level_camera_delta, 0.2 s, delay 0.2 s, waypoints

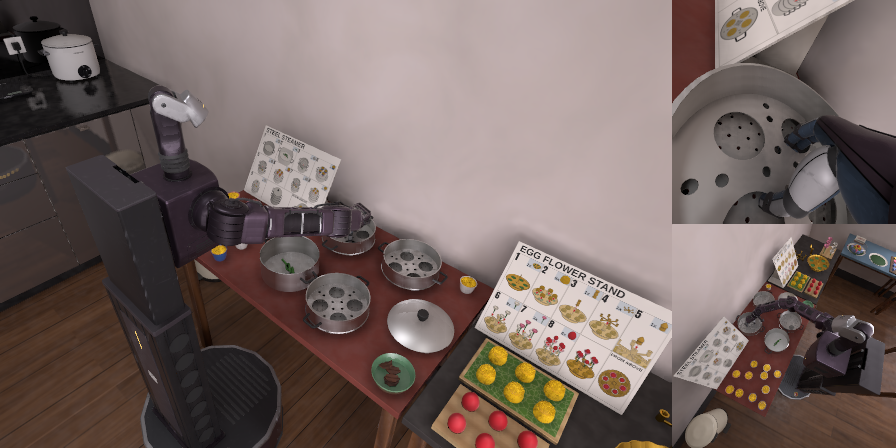R 95 1025 1249, 0 100 -1, -11 1 99, 46, tips 13 12 104, 19 73 106, 6 68 105, -8 33 53, -17 33 47. Base. Camera 1044, 3 61 79, 100 -4 0

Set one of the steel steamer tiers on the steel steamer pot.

R493438487500479500485t502529493i500486499m500483496r500500497l500500498 B500500500
